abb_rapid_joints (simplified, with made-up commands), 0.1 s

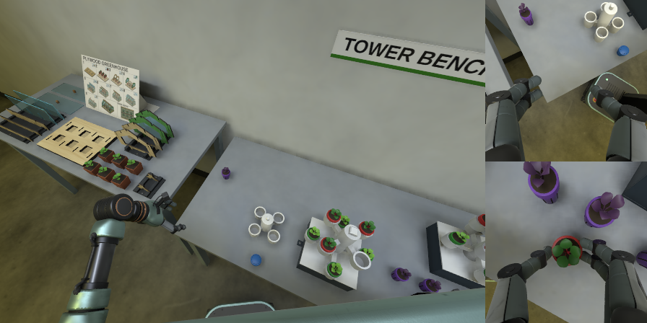R joints -30 46 38 125 -35 -5, 119 -655 753, 34 2 -94, 6 -100 0, 39, tips 0 -28 145, 12 28 147, -12 28 147. L joints -5 13 103 38 -82 33, 451 199 928, 25 -43 -87, -87 -50 0, 76, tips 0 47 145, 12 -45 147, -12 -46 147. Torso joints 879. Base. Head -5 52. Camera 126 -8 1634, 61 -5 -79, -9 -100 0
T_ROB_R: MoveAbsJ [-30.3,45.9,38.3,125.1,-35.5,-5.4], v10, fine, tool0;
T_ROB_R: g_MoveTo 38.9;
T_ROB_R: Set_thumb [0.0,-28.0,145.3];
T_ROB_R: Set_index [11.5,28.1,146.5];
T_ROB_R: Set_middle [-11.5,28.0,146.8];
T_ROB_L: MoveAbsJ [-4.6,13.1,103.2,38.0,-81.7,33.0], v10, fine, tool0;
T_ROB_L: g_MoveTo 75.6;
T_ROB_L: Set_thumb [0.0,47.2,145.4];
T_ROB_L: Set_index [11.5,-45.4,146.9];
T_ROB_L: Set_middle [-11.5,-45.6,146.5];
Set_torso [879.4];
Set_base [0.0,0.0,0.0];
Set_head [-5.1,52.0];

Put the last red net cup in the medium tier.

T_ROB_R: MoveAbsJ [-36.5,49.0,44.9,131.5,-35.9,-11.6], v300, fine, tool0;
T_ROB_R: g_MoveTo 24.1;
T_ROB_R: Set_thumb [0.0,-19.5,142.9];
T_ROB_R: Set_index [11.5,20.2,144.7];
T_ROB_R: Set_middle [-11.5,20.8,145.1];
T_ROB_L: g_MoveTo 75.7;
T_ROB_L: Set_thumb [0.0,47.5,145.4];
T_ROB_L: Set_index [11.5,-45.8,146.9];
T_ROB_L: Set_middle [-11.5,-45.5,146.4];
